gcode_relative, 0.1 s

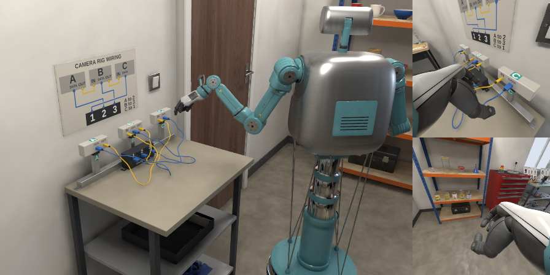R 430 -369 213, 55 15 -82, 26 -97 0, 10, tips 18 30 107, 17 65 108, 7 44 74. L 270 683 213, 44 30 -84, 59 -81 2, 38, tips 15 -10 124, 15 -84 125, 6 -44 73. Base. Camera -1566 788 860, 91 -11 -39, -12 -99 2

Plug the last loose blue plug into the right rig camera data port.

T1 G91 G1 X0.0 Y0.0 Z0.0 A0.0 B0.0 C0.0 S9.5
T2 G91 G1 X-8.7 Y-10.1 Z4.0 A0.1 B-0.2 C-4.0 S39.5
